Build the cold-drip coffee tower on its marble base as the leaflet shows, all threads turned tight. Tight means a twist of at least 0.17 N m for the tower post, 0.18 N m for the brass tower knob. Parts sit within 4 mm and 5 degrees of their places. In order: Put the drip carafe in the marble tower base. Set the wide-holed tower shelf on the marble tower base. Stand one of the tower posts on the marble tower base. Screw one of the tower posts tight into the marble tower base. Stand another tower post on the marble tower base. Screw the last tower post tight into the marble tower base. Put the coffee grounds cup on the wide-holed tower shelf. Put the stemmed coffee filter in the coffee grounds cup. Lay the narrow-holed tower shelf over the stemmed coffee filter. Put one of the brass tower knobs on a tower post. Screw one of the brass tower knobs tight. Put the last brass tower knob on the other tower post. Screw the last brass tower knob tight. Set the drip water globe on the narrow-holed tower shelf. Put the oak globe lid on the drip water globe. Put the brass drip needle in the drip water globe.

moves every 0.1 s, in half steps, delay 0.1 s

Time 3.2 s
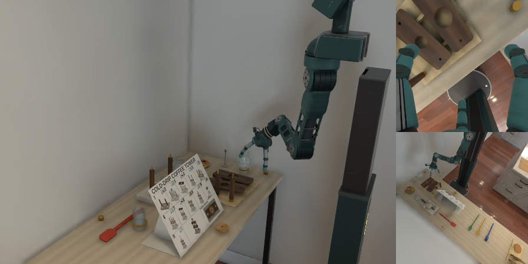C519 R583717769487597518598516486148t500416653i573542653m427542653e616669691

hold
R491496492501500502500t500506500i495497500m505497500
R478488480504502502500t500512500i490494500m510494500
R462480464508502504500t500511500i490494500m510494500
R448472450509502505500t500509500i491495500m509495500
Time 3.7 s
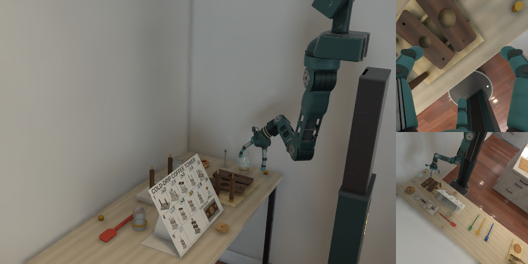C519 R579714766486597521597517485130t500427653i563537653m437537653e616670686

R437468440509502508500t500506500i491495500m509495500
R433466439509502511500t500505500i491495500m509495500
R434466440506500510500t500505500i491495500m509495500
R438468445505500509500t500507500i491495500m509495500
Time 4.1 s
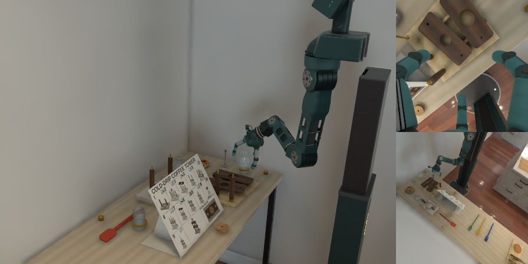C519 R565707753480594527596524485109t500434653i553531653m447531653e617671675

R446472451502500509500t500508500i491495500m509495500
R455476459501500507500t500508500i490494500m510494500
R464480470501500507500t500508500i496498500m504498500
R474486478t500508500i496498500m504498500
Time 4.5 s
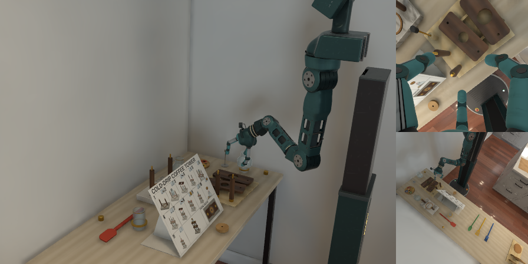C519 R555702745476593529595529485087t500444653i543525653m457525653e618672671

R486492486t500508500
Rt500501500i493496499m507496499
R499500498t500512498i480488495m520488495
Rt500503499i497499499m503499499
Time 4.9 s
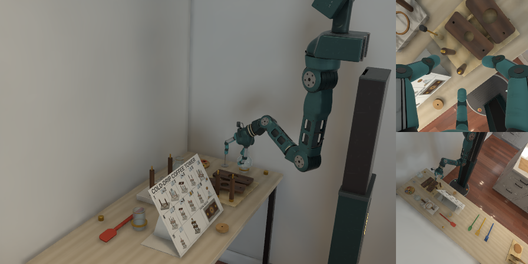C519 R553701743475592529594530485070t500452653i535520652m465520652e618672670

Rt500501500i506504501m494504501
B503500496
B512500485
B523499469
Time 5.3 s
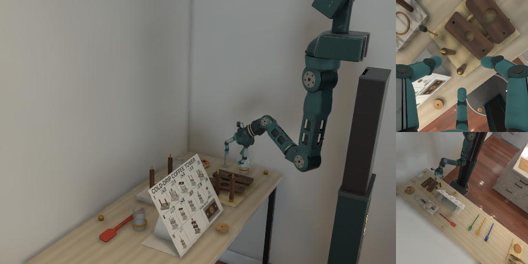C519 R554701744475592529594530484077t500453653i540523653m460523653e617672671

R497502505500500500500 B535499454
B544498442
B552497433
B556496425
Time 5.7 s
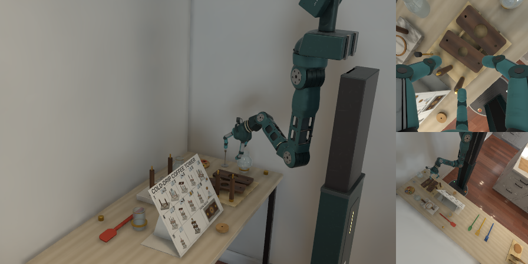C519 R553701766480592533590530470078t500453653i541524653m459524653e604672683

B558496425
R503500502 B558496426
B554496431
B548497438
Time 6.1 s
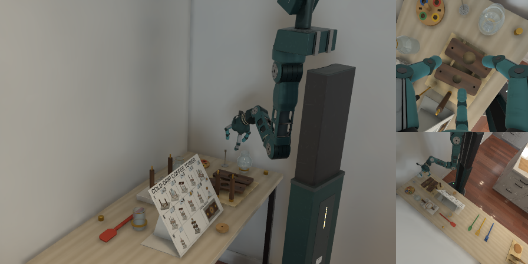C519 R558701794488592536582530451078t500453653i541524653m459524653e590672702

B540498449
B530498462
R502498494 B518499476
hold
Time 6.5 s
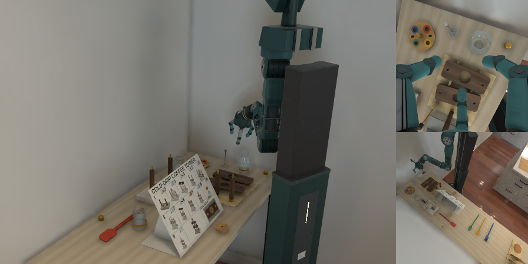C519 R563702810492593537575530441078t500453653i541524653m459524653e584672714

R501496492
R500496494
hold
hold
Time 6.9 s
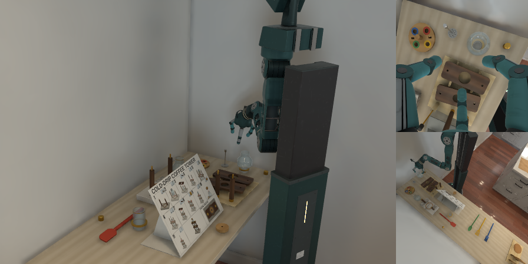C519 R563701809492592538575530442078t500453653i541524653m459524653e584672714

hold
hold
hold
hold
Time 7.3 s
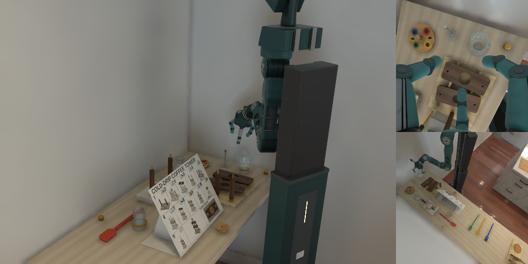C519 R563701810492592537575530442078t500453653i541524653m459524653e584672714

hold
R477502500499496502500
R449506499499492502500
R420508497499488504500
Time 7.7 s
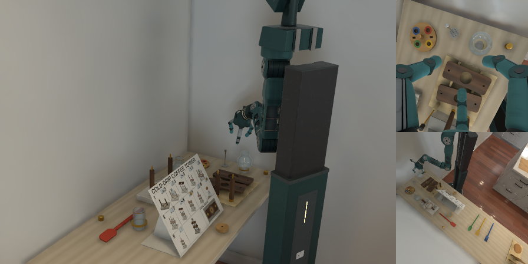C519 R559702809490592537577531443078t500453653i541524653m459524653e584672715

R402510494499484504500
R393512495500482504500
R390514496500480504500
R389516498498482506500
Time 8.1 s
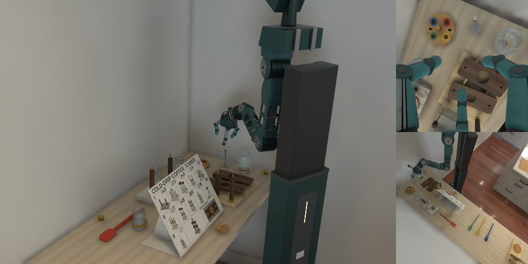C519 R537704808484592535582532453078t500453653i541524653m459524653e582671719

R387516497498482506500
R389518498497482503500
R390520496496480500500
R390522496496480499500
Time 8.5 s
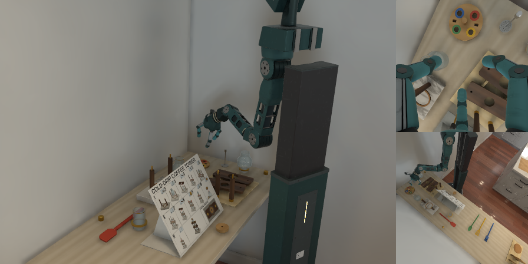C519 R514708808478593530587532463078t500453653i541524653m459524653e575670727

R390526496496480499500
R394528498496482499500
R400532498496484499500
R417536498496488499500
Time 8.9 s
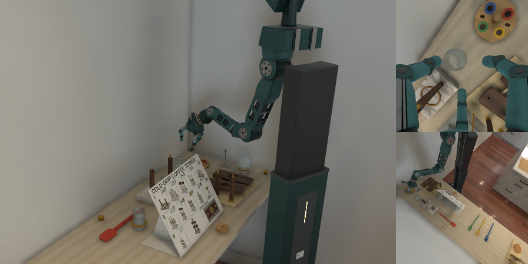C519 R492714807477594525592530474078t500453653i541524653m459524653e563665737

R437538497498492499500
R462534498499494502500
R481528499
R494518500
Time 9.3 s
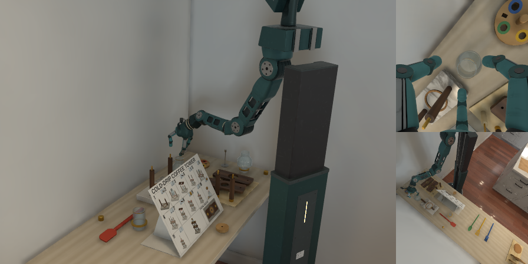C519 R482721806476594522593529478078t500453653i541524653m459524653e557662741

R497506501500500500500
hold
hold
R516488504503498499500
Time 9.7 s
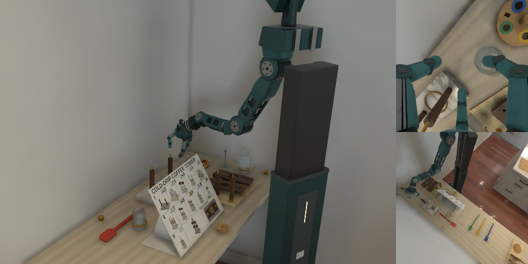C519 R482722807476594522593529478078t500453653i541524653m459524653e556661742

R532478510505494498500
R545474517505492498500
R550480521503492497500
R547496522502492494500
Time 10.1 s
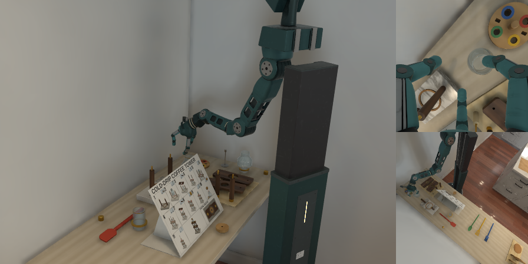C519 R490717810476594524594528483078t500453653i541524653m459524653e561663741

R540514520503492493500
R524524511500494494500
R512524507
R503516503500498500500
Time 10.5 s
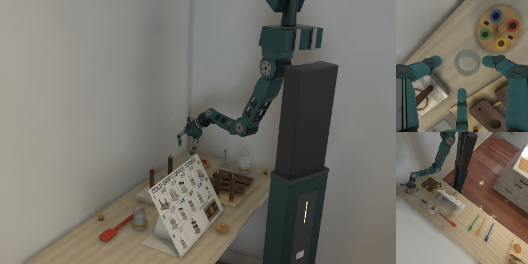C519 R496721812479595524596525487078t500453653i541524653m459524653e563663743

hold
R500500500
hold
R500504500
R502522501
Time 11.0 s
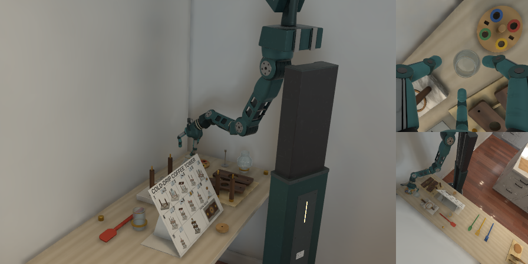C519 R496722813478595524596525488078t500453653i541524653m459524653e563663743

R504542501501502498500t500503500i498499500m502499500
R504552501t500502500
R500550500t500507499i492495499m508495499
R500542500t500503500i497498500m503498500
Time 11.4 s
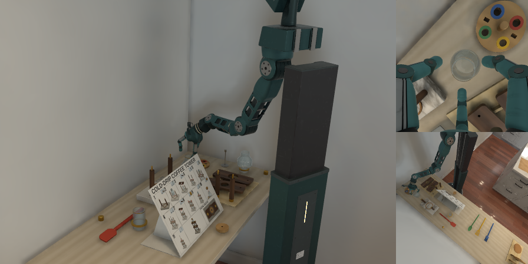C519 R496730813479595525596524487074t500455653i539523653m461523653e561662745

R500532500t500506499i494496499m506496499
R500516500t500499500i501501500m499501500
Rt500499500
R502500501
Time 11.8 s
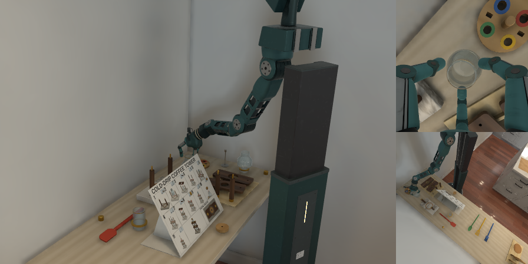C519 R496736813479595525596524487065t500459652i535520652m465520652e560661746

Rt500502500i498499500m502499500
Rt500504500i496498500m504498500
Rt500504500
Rt500504500i496498500m504498500
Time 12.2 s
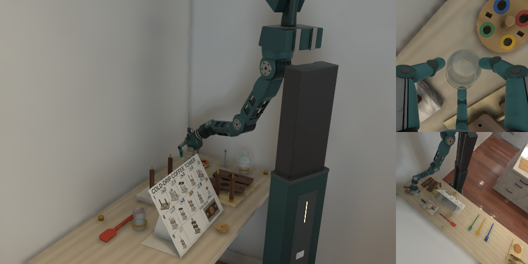C519 R496736813479595525596524487062t500461652i534520652m466520652e560661746

Rt500504500i496498500m504498500
Rt500504500i496498500m504498500
Rt500504500i496498500m504498500
Rt500504500i496498500m504498500
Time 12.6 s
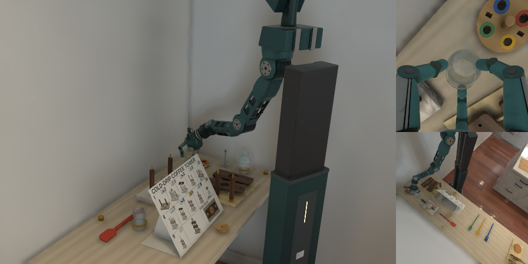C519 R496736813479595525596524487052t500465652i530517652m470517652e560661746

Rt500499500i496498500m504498500
R500500500i499500500m499500500
Rt500505499i495497498m506497498
Rt500511497i488493495m512493495
Rt500515495i484491493m517490493
Rt500513496i484491494
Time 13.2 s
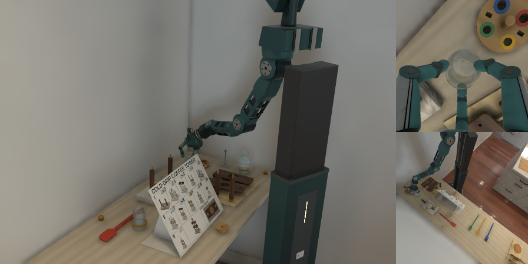C519 R496736813479595525596524487047t500468652i527515652m473516652e560661746

hold
hold
R500480500
R499458497500498500500
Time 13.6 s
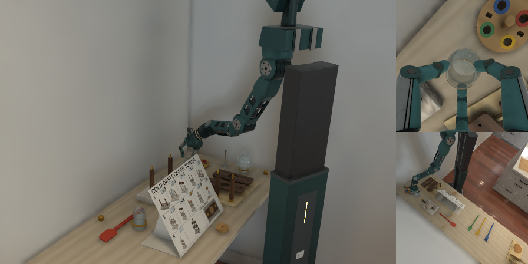C519 R496736813479595525596524487046t500468652i526515652m473515652e561661746

R492434493502496501500
R489420483504490501500
R481408471504484501500
R472402461506478502500
